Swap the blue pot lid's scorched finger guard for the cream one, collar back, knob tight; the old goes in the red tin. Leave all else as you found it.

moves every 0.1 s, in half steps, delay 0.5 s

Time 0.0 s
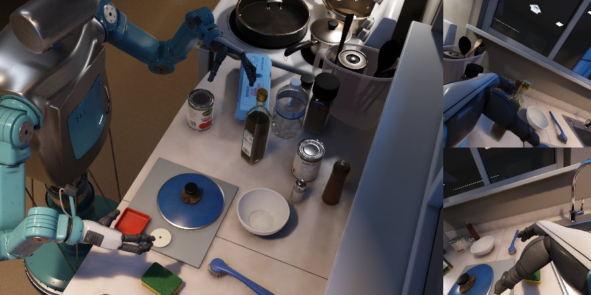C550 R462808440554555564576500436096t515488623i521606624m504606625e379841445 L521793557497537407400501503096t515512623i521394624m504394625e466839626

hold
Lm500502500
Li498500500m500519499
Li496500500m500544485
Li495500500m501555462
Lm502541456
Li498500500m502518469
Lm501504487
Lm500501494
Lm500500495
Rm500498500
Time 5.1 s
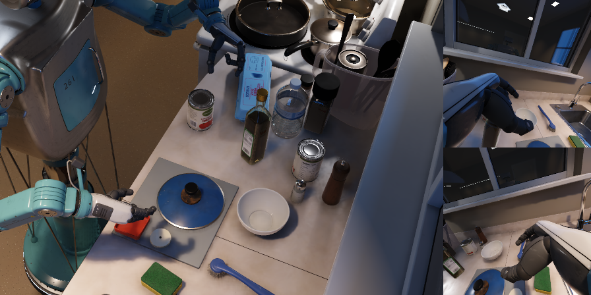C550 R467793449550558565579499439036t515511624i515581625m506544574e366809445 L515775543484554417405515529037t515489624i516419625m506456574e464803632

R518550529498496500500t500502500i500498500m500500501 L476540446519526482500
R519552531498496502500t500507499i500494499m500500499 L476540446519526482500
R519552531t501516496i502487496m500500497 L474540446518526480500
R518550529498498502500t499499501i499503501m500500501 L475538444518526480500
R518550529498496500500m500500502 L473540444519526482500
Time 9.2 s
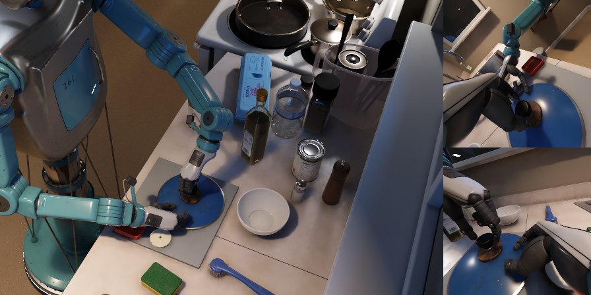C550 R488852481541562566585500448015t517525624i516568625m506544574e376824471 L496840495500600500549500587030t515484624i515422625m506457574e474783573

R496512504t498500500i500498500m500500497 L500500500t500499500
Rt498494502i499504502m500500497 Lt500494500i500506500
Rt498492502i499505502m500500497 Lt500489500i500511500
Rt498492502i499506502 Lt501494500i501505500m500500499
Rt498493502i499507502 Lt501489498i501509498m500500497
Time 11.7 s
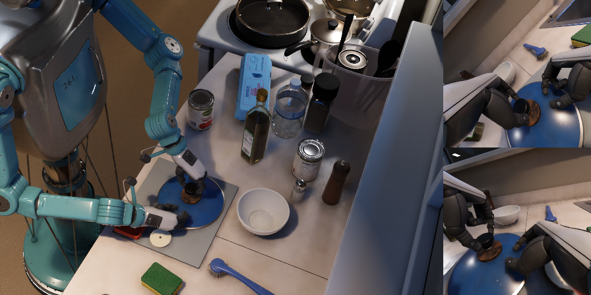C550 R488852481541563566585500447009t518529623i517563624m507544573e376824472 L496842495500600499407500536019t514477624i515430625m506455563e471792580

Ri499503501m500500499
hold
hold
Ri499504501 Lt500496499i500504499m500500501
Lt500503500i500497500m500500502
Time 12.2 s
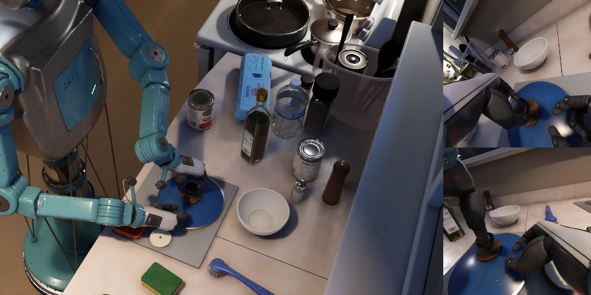C550 R488852481541563566585500447009t518529623i517563624m507544573e376824472 L496841494501600499407500463019t514476624i515429625m506455563e463782558

Lt498505500i501496500m500500503
Lt493503500i508498500
Lt485498500i514503500m500500502
Lt482492500i517508500m500500502
Lt486490500i512510500
Lt495490500i506509500m500500502
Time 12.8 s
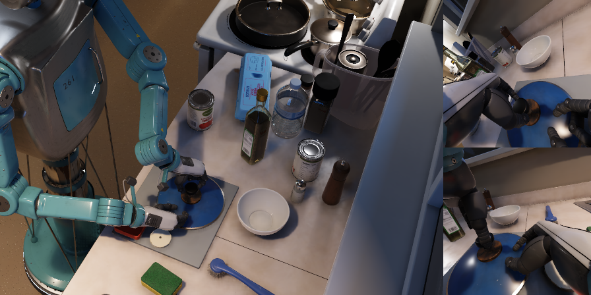C550 R488852481541563566585500447009t518530624i516563624m507544572e375824471 L496841494500600500408500461022t514478624i515427625m506455564e461781556

Lt503490500i498509499
Lt507490500i495509498
L500500500t507495500i494507498
Lt507496500
Lt508498500i493505498m500500501
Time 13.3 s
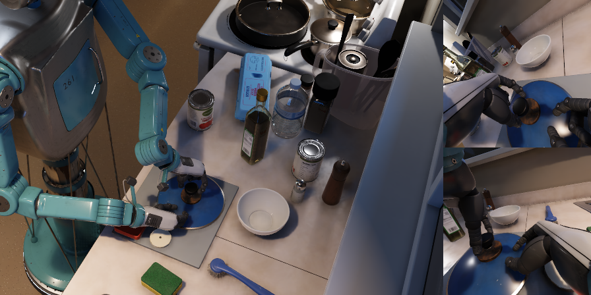C550 R488852481541563566585500447009t518530624i516563624m507544572e375824471 L496842495500600500408500461014t494473624i534433625m506455567e461781556

Lt510498500i493505498
Lt511498499i491504498
Lt512497499i491505498
Lt512496499i490506498
Lt511494498i491508498
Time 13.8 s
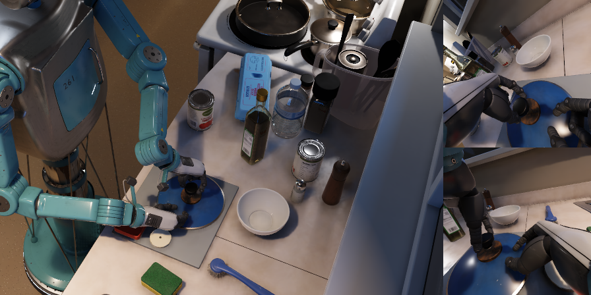C550 R488852481541563566585500448009t518530624i516563624m507544572e375824471 L496842495500600500408500461008t497469624i532435625m506456568e461781556

Lt509493498i493509498
Lt504501499i496501499
Lt502504500i499499500
Lt500504500i500497500
Lt496503500i504499500
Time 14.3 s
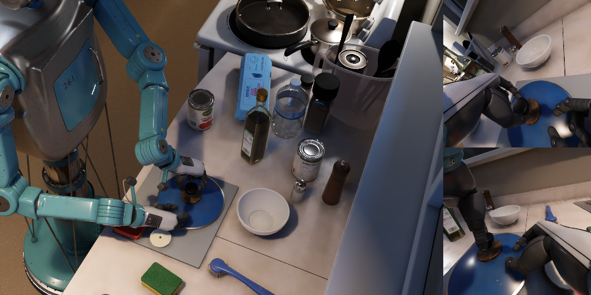C550 R488852481541563566585500448009t518530624i516563624m507544572e375824471 L496842495500600500408500461018t508475625i520428626m506456569e461781556

Lt488499500i511502500
Lt483494500i517507500
Lt483491499i516510499
Lt491490499i509510499
Lt500490500i501509499
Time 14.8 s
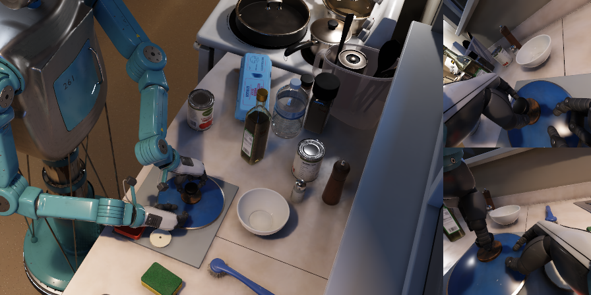C550 R488852481541563566585500447009t518530624i516563624m507544572e375824471 L496842495500600500408500461024t514480624i515425626m506456569e461781556

Lt506490501i495509499
Lt507492500i494509498
Lt507496500i494506498
Lt508497500i494505498
Lt509498500i493505498
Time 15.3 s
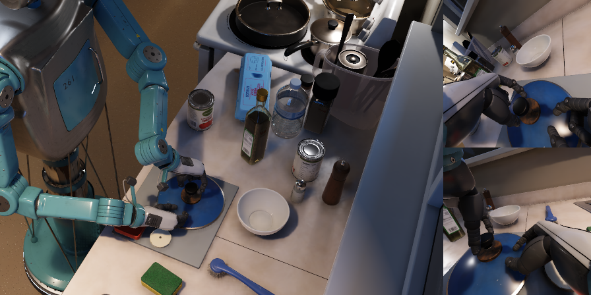C550 R488852481541563566585500447009t518530624i516563624m507544572e376824471 L496842495500600500408500461011t494471624i535435625m506456569e461781556

Lt511498499i492504498
Lt512498499i491505498
Lt512497499i490506498
Lt512495498i491507498
Lt510494498i492508498
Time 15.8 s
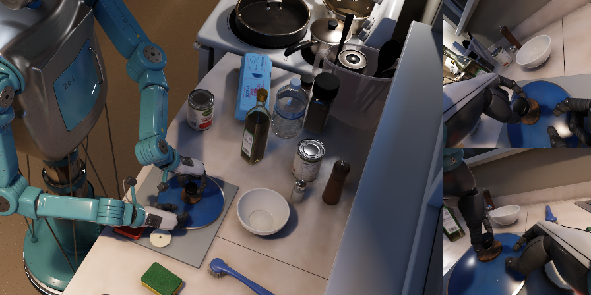C550 R488852481541563566585500448009t518530624i516563624m507544572e376824471 L496841495500600500408500461009t498469624i532434625m506456569e461781556

Lt508493498
Lt503502500i497500500
Lt501505500i500497500
Lt498504500i502497500
Lt491501500i508500500
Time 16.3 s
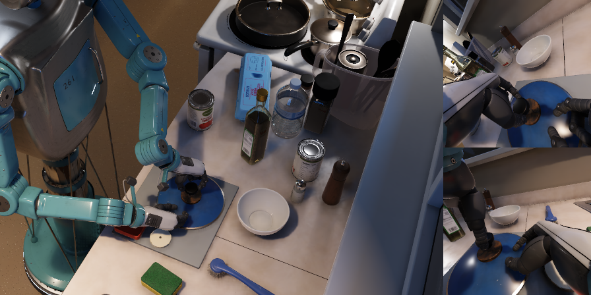C550 R488852481541563566585500448009t518530624i516563624m507544572e375824471 L496842495500600500408500461019t510476624i519428625m506456569e461781556

Lt484496500i515505500
Lt482491500i517509500
Lt488490500i512510500
Lt497490500i504509499
Lt504490500i497509499
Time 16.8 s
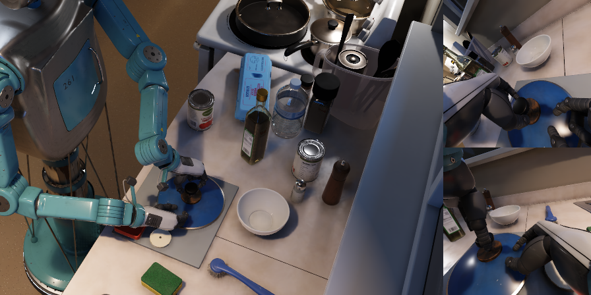C550 R488852481541563566585500447009t518530624i516563624m507544572e376824471 L496841495500600500408500461025t513480624i516424625m506456569e461781556

Lt507491500i494510498
Lt507495500i494507498
Lt507497500i494506498
Lt508498500i493505498
Lt510498499i492505498
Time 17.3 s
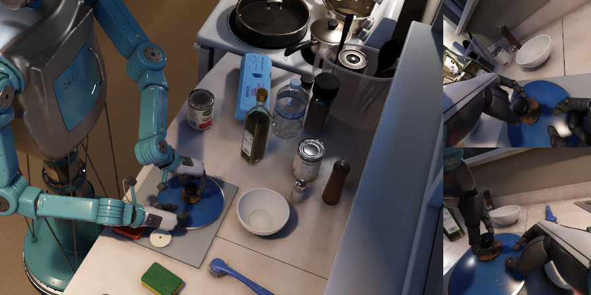C550 R488852481541563566585500447009t518530624i516563624m507544572e376824471 L496842495500600500408500461009t495469624i535435625m506456569e461781556

Lt511498499i491505498
Lt512497499i491505498
Lt512495499i491507498
Lt511494499i492508498
Lt509493498i494509498
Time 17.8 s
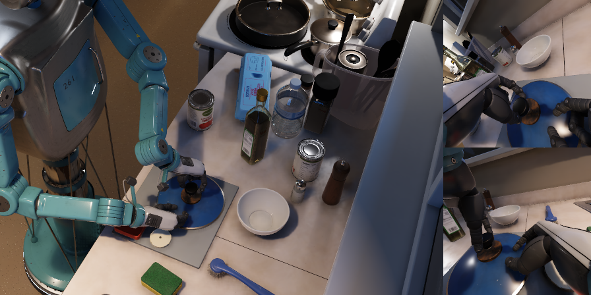C550 R488852481541563566585500448009t518530624i516563624m507544572e375824471 L496842495500600500408500461010t499470624i531433626m506456569e461781556

Lt504501499i496501499
Lt502504499i499498499
Lt500504500i500498500
Lt495503500i506499500
Lt487498500i513503500
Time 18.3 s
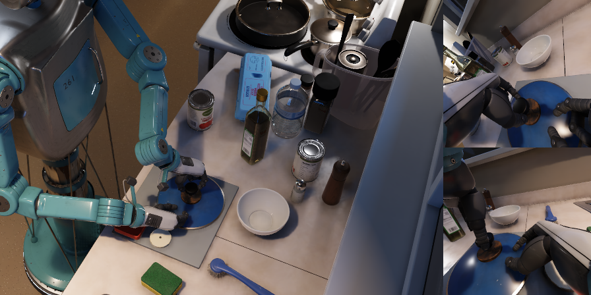C550 R488852481541563566585500448009t518530624i516563624m507544572e375824471 L496842495500600500408500461020t511476625i517428626m506456569e461781556

Lt482493500i517508500
Lt484490500i514510500
Lt493490500i507509500
Lt501490500i499509499
Lt507490500i495509498
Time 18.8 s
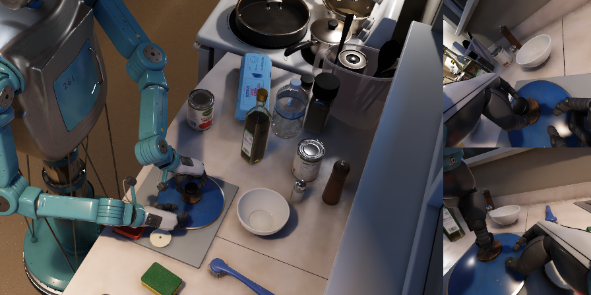C550 R488852481541563566585500447009t518530624i516563624m507544572e376824471 L496842495500600500408500461025t511480624i518425625m506456569e461781556

Lt508494500i494508498
Lt507496500i494507498
Lt508497500i494506498
Lt509498500i493505498
Lt511498499i492505498
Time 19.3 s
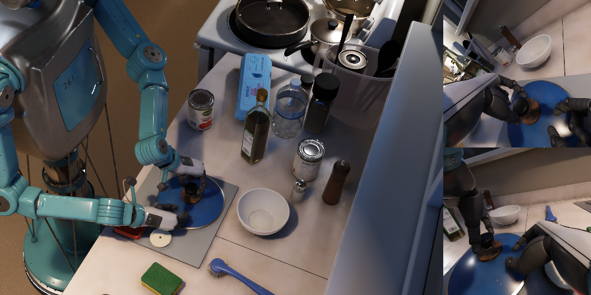C550 R488852481541563566585500447009t518530624i516563624m507544572e376824471 L496841495500600500408500461007t495468624i534436625m506456569e461781556

Lt512497499i490505498
Lt512496499i490506498
Lt512495499i491507498
Lt510493498i493509498
Lt505501499i495502499
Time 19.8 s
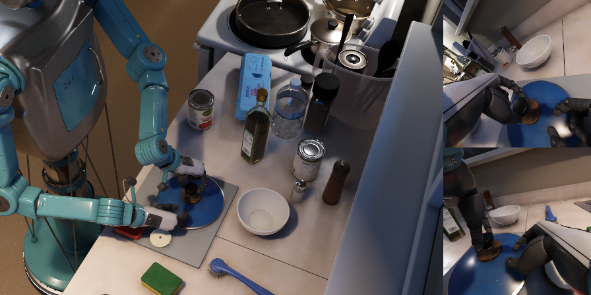C550 R488852481541563566585500448009t518530624i516563624m507544572e376824471 L496842495500600500408500461011t499471624i530433626m506456569e461781556

Lt503503499i498499499
Lt501504500i500498500
Lt497503500i503499500
Lt490500500i510501500
Lt483495500i516506500
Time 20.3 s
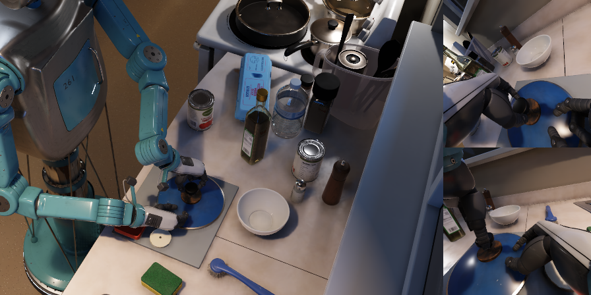C550 R488852481541563566585500448009t518530624i516563624m507544572e376824471 L496842495500600500408500461020t513476624i516427626m506456569e461781556

Lt483491500i517510500
Lt489490500i510510500
Lt498490500i501509499
Lt505490500i495509499
Lt508491500i494509498
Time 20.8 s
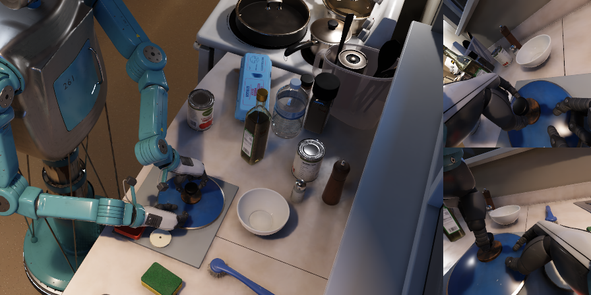C550 R488852481541563566585500447009t518530624i516563624m507544572e376824471 L496842495500600500408500461024t507480624i522425625m506456569e461781556

Lt507496500i494507498
Lt507497500i494506498
Lt509498500i493505498
Lt510498500i492505498
Lt512498499i491505498
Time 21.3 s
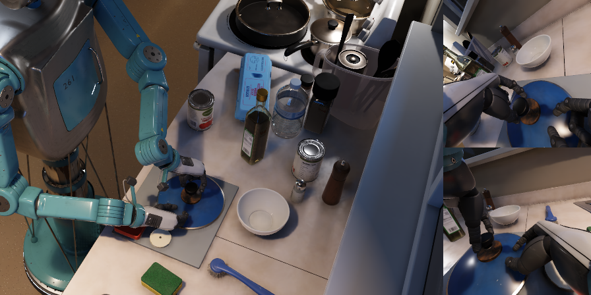C550 R488852481541563566585500448009t518530624i516563624m507544572e376824471 L496842495500600500408500461007t496467624i534436626m506456569e461781556

Lt513497499i491506498
Lt512495499i491507498
Lt511494498i493508498
Li494509498
Lt503502499i497501499
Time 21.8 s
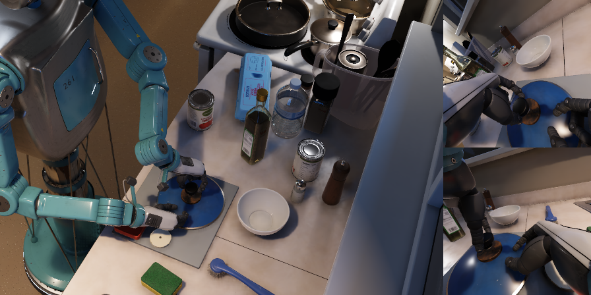C550 R488852481541563566585500448009t518530624i516563624m507544572e376824471 L496842495500600500408500461013t501472624i528431626m506456569e461781556

Lt501504500i499498500
Lt499504500i501498500
Lt493502500i507500500
Lt486497500i514504500
Lt482492500i518508500
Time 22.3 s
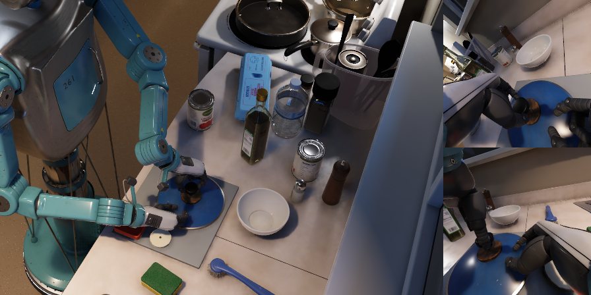C550 R488852481541563566585500448009t518530624i516563624m507544572e376824471 L496842495500600500408500461020t514476624i515427626m506456569e461781556

Lt486490499i513510499
Lt494491500i505509499
Lt503491500i498509499
Lt507491500i494510498
Lt507494500i494508498
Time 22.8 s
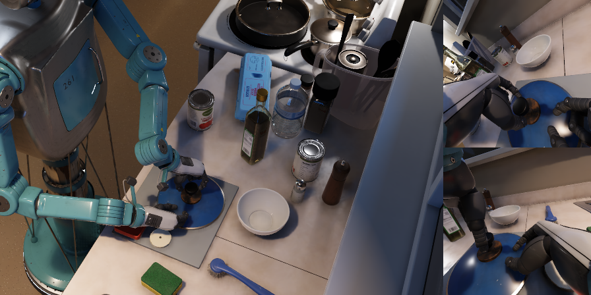C550 R488852481541563566585500447009t518530624i516563624m507544572e376824471 L496842495500600500408500461023t504479624i526426626m506456569e461781556

Lt507496500i494506498
Lt508497500i494505498
Lt509497499i492505498
Lt511498499i491505498
Lt512497499i490505498
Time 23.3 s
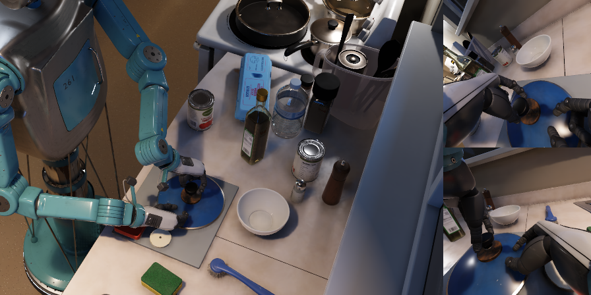C550 R488852481541563566585500448009t518530624i516563624m507544572e376824471 L496841495500600500408500461007t496468624i534436625m506456569e461781556

Lt512496499i491506498
Lt511494498i492508498
Lt509493498i494509498
Lt504501500i496501500
Lt502503500i498498500
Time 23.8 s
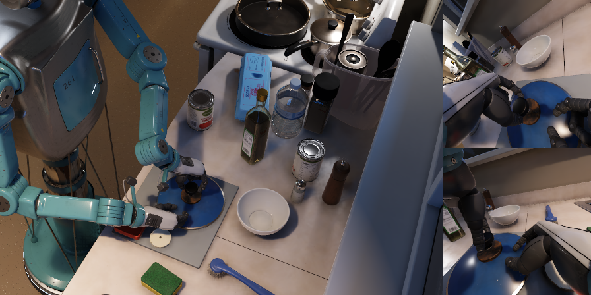C550 R488852481541563566585500448009t518530624i516563624m507544572e376824471 L496842495500600500408500461016t504474624i525430626m506456569e461781556

Lt501504500i500497500
Lt496503500i504499500
Lt488500500i511502500
Lt482494500i517507500
Lt483490499i516510499
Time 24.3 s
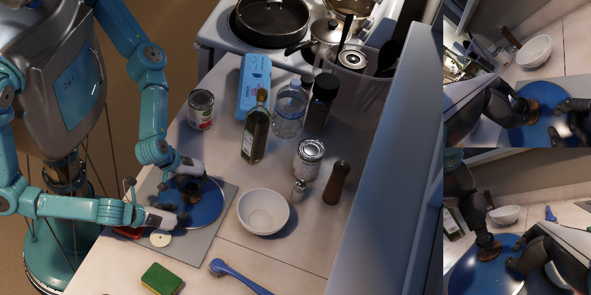C550 R488852481541563566585500448009t518530624i516563624m507544572e376824471 L496842495500600500408500461021t514477624i515427626m506456569e461781556

Lt491490499i509510499
Lt500490500i500509499
Lt506491500i495509499
Lt507492500i494509498
Lt507496500i494507498
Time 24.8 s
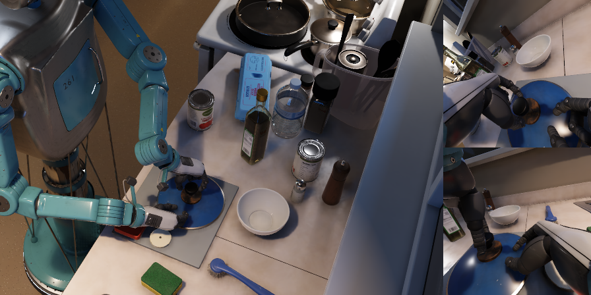C550 R488852481541563566585500447009t518530624i516563624m507544572e376824471 L496842495500600500408500461021t499477625i529428626m506456569e461781556

Lt508497500i494506498
Lt509498500i492505498
Lt511498499i492504498
Lt512497499i491505498
Lt512496499i490506498
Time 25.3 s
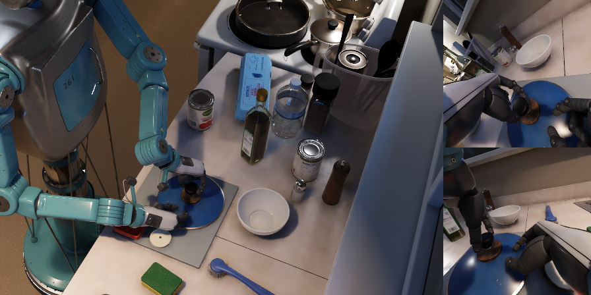C550 R488852481541562566585500448009t518530624i516563624m507544572e376824471 L496841495500600500408500461007t496468624i533436625m506456569e461781556

Lt512495499i491507498
Lt510493498i492508498
Lt508492498
Lt503502500i498500500
Lt501505500i500497500
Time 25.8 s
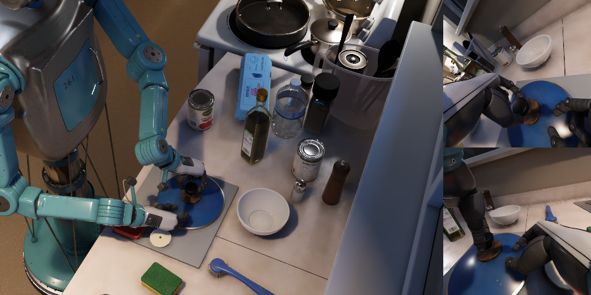C550 R488852481541563566585500448009t518530624i516563624m507544572e376824471 L496842495500600500408500461016t504474624i525430626m506456569e461781556

Lt497504500i502498500
Lt491502500i508500500
Lt484496500i515505500
Lt482491500i517509500
Lt488490499i512510499
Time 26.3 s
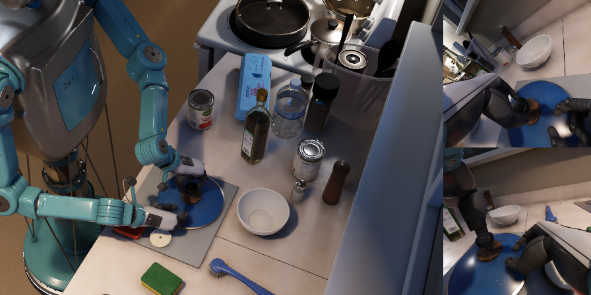C550 R488852481541563566585500448009t518530624i516563624m507544572e376824471 L496842495500600500408500461021t514477624i515426626m506456569e461781556

Lt497490500i504509499
Lt504491500i497509499
Lt507491500i494509499
Lt507495500
Lt507497500i494506498
